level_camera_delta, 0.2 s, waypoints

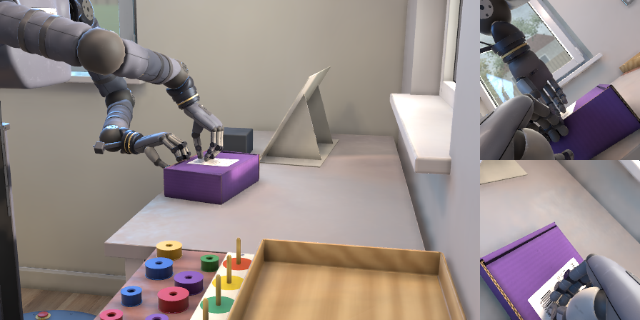R -90 350 1505, -15 99 1, 98 15 -8, 1, tips 15 38 124, 21 54 125, 4 55 125, -13 56 122, -27 59 109. L -162 385 1516, 68 67 -31, -61 75 28, 18, tips 15 -29 124, 21 -63 125, 4 -62 125, -13 -65 121, -28 -67 109. Base. Camera 436, 0 24 97, 100 0 0

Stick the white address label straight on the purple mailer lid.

R484505506500500502499t500500500i500497499m500501501r500500500l500500500 L503501500500500500504t500500500i500497501m500495502r500500500l500501500
